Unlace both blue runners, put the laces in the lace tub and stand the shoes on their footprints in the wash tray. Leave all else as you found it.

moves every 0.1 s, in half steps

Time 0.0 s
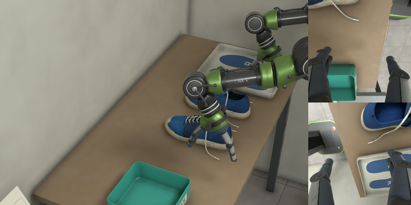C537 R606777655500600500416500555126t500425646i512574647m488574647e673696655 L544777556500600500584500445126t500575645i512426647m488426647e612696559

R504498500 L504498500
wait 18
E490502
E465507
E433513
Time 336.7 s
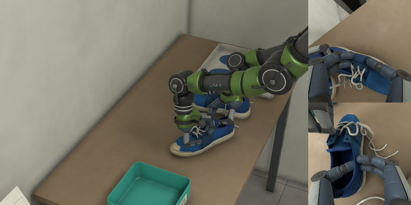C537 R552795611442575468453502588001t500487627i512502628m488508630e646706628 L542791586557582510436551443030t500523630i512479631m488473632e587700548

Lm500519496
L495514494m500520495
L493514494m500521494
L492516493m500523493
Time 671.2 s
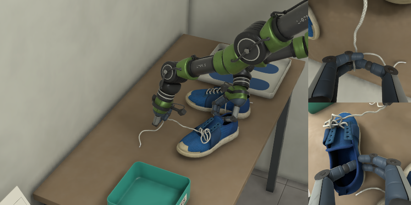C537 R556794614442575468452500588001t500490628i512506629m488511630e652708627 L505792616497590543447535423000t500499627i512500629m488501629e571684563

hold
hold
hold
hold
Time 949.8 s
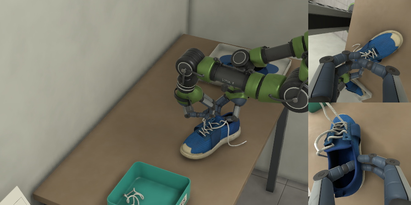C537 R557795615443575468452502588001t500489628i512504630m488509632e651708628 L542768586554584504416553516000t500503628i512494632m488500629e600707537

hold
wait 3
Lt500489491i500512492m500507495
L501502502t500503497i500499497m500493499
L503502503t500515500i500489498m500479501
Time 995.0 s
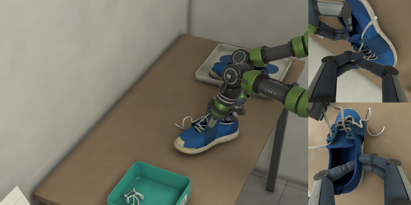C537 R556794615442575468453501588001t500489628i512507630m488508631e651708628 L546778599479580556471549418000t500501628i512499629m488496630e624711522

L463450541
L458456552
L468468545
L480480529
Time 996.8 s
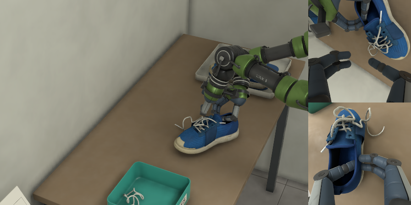C537 R556794615442575468453501588001t500489628i512507630m488508631e651708628 L542765606483581555467548419036t500527629i512474630m488475630e618711528

L506500493488538492500
L505508496485544491500
L503510497484544490500
L504510494484544490500
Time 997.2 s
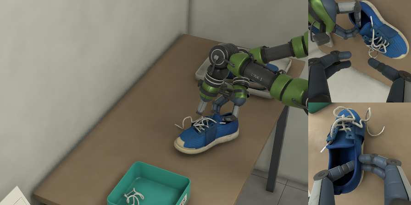C537 R556794615442575468453501588001t500489628i512507630m488508631e651708628 L543766605498586551452544424035t500526629i512475630m488475630e615710530

L505510496484544490500
L505510496484544490500
L504510498484544490500
L503510497484544490500
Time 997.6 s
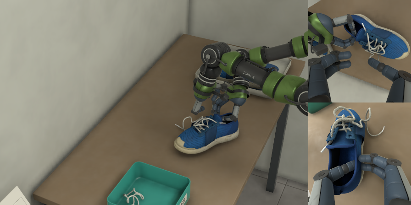C537 R556794615442575468453501588001t500489628i512507630m488508631e651708628 L544768604515589542437542434035t500526629i512475630m488475630e611709534

L503512497486546489500
L505512496486546489500
L505512498485544491500
L505512498485544491500
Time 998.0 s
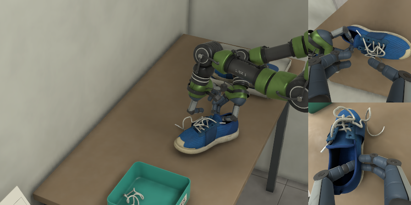C537 R556794615442575468453501588001t500489628i512507630m488508631e651708628 L544770603528591531426541446035t500526629i512475630m488475630e606708538

L504508498488538492500
L504506498491526495500
hold
hold
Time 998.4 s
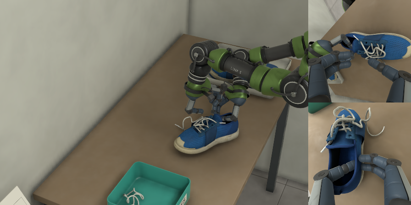C537 R556794615442575468453501588001t500489628i512507630m488508631e651708628 L545772602537591518418541459035t500526629i512475630m488475630e603707541

hold
hold
L505506498492488501500t500493500i500507500m500507500
L508514494484476503500t500498499i500501500m500501500
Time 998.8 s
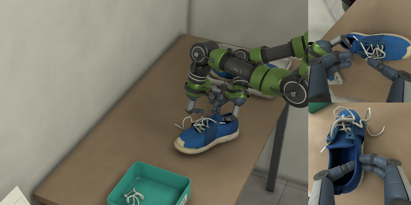C537 R556794615442575468453501588001t500489628i512507630m488508631e651708628 L545772602536592517419540457029t500524629i512477630m488477630e603707542

L513520490477466504500t500492496i500505498m500505498
L515522489475464503500t500495500i500505500m500505500
L515524489475464503500t500497501i500504500m500504500
L513526490477466504500t500498502i500504501m500503501
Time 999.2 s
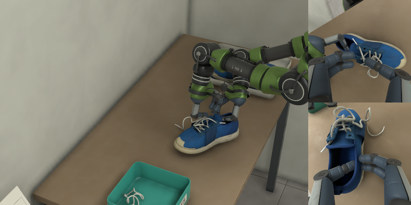C537 R556794615442575468453501588001t500489628i512507630m488508631e651708628 L547776600532594512429532437020t500519629i512482630m488481630e603706544

L515530493482472504500i500501501
L514532496486480502500t500493496i500505498m500505498
L515536500t500498500i500503500m500503500
L513536501t500496498i500504498m500503499
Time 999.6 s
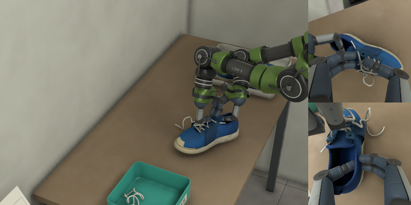C537 R556794615442575468453501588001t500489628i512507630m488508631e651708628 L549781599530595508436526427013t500515628i512485630m488485629e602705546

L510526502t500492496i500507497m500506498
L507514501t500500501i500501500m500501500
Lt500503503i500498502m500499502
hold
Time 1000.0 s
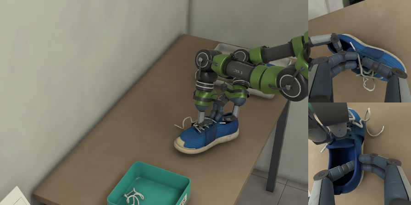C537 R556794615442575468453501588001t500489628i512507630m488508631e651708628 L550784600530595508436526427010t500514628i512487630m488486630e601705547

L502500499
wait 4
L500500500
hold
hold
hold
L502498499t500496500i500504500m500505500
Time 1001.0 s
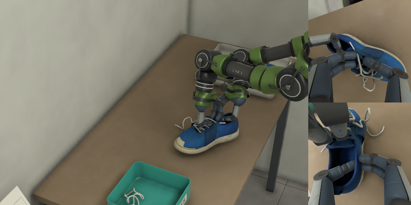C537 R556794615442575468453501588001t500489628i512507630m488508631e651708628 L550784599530595508436526427013t500516630i512485631m488485631e601705547

Lt500495500i500505500
Lt500495500i500505500m500505500
Lt500495500i500505500m500506500
Lt500495500i500505500m500505500
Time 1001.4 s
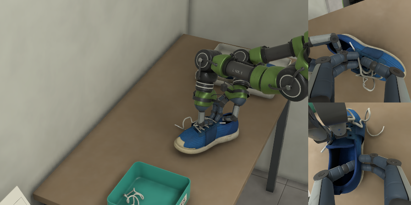C537 R556794615442575468453501588001t500489628i512507630m488508631e651708628 L550784599530595508436526427001t500510630i512491631m488491631e601705547

Lt500495500i500505500m500505500
Lt500495500i500505500m500506500
Lt500494500i500505500m500506499
Lt500494499i500505500m500507499
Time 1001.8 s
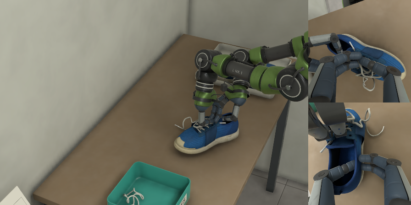C537 R556794615442575468453501588001t500489628i512507630m488508631e651708628 L550784599530595508436526427000t500506631i512496631m488494633e601705547

Lt500495496i500503498m500505496
Lt500488491i500508495m500511493
Lt500483486i500513491m500516489
Lt500482485i500513491m500516489
L500496500t500484487i500512492m500515490
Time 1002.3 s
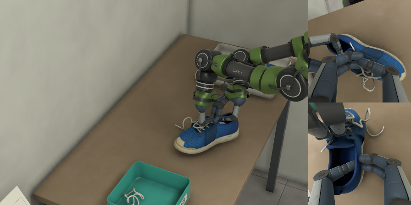C537 R556794615442575468453501588001t500489628i512507630m488508631e651708628 L550784599530595508436526427000t500502628i512499629m488498630e601705547

L496490500
L493484499t500486489
L488478499
L485472500
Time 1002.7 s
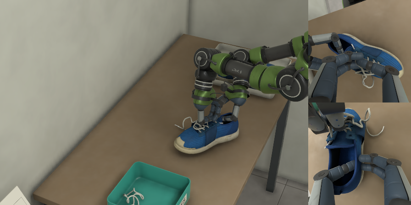C537 R556794615442575468453501588001t500489628i512507630m488508631e651708628 L549782599530595508436526427000t500501627i512499629m488498630e601705547

L482468499
L480466500
L478466501
L478466501
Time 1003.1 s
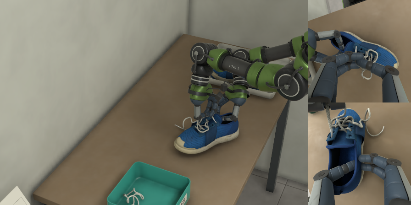C537 R556794615442575468453501588001t500489628i512507630m488508631e651708628 L546777599530595508436526427000t500501627i512499629m488498630e600705547

L478466501
L478466499
L480466500
L487476499
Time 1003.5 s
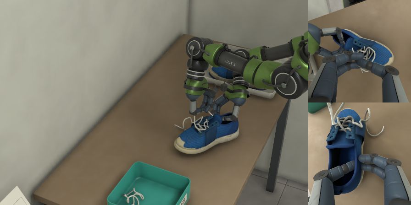C537 R556794615442575468453501588001t500489628i512507630m488508631e651708628 L541772599530595508436526427000t500501627i512499629m488498630e598704548

hold
hold
hold
hold
L527502477503504501500
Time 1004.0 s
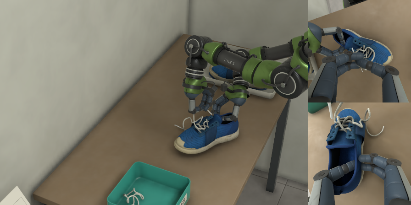C537 R556794615442575468453501588001t500489628i512507630m488508631e651708628 L541771599530595508436526427000t500501627i512499629m488498630e597704548

L554504454507510501500
L577508432509514500500
L583508425511516500500
L585510425511516500500
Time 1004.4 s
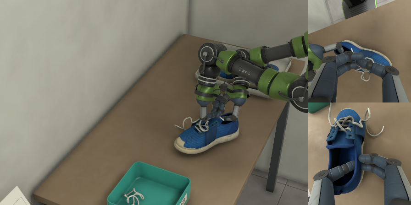C537 R556794615442575468453501588001t500489628i512507630m488508631e652708628 L552772589530595510431529433000t500501627i512499629m488498630e608709538

L583514430511516500500
L580524440511518500500
L579536451511520500500
L574552465512520501500
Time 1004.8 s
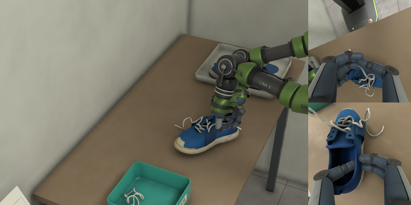C537 R556794615442575468453501588001t500489628i512507630m488508631e651708628 L563775580531594513426532441000t500501627i512499629m488498630e621711525

L573564476513522501500
L567578487515522500500
L561582494515522500500
L546562499511516500500
